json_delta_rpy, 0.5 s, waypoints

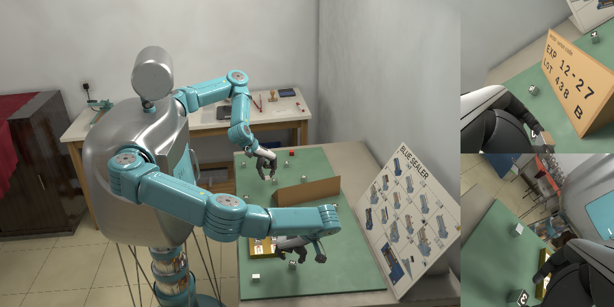R 480 -191 58, 7 25 -97, -97 24 -1, 22, tips 15 21 125, 15 73 125, 6 44 74. L 384 229 86, -4 -8 -100, -86 -50 8, 7, tips 15 -31 124, 15 -62 125, 7 -44 65. Base. Camera 498 -1062 912, -17 86 -48, 99 14 -10

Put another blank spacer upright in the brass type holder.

{"right": {"position": {"x": -0.3, "y": 0.4, "z": 0.1}, "rotation": {"roll": -0.1, "pitch": 0.0, "yaw": 0.0}, "thumb": {"thumb_x": 0.1, "thumb_y": 0.1, "thumb_z": 0.0}, "index": {"index_x": -0.2, "index_y": -0.9, "index_z": 0.2}, "middle": {"middle_x": -0.3, "middle_y": 0.2, "middle_z": -0.4}}, "left": {"position": {"x": -31.0, "y": -2.1, "z": 1.6}, "rotation": {"roll": -21.0, "pitch": -9.4, "yaw": -30.7}, "grip": 0.00, "thumb": {"thumb_x": 1.7, "thumb_y": -16.5, "thumb_z": -5.0}, "index": {"index_x": 2.7, "index_y": 16.9, "index_z": -5.9}, "middle": {"middle_x": 0.0, "middle_y": -0.5, "middle_z": -2.0}}, "base": {"forward": -0.1, "left": 0.1, "turn_left": 0.0}}
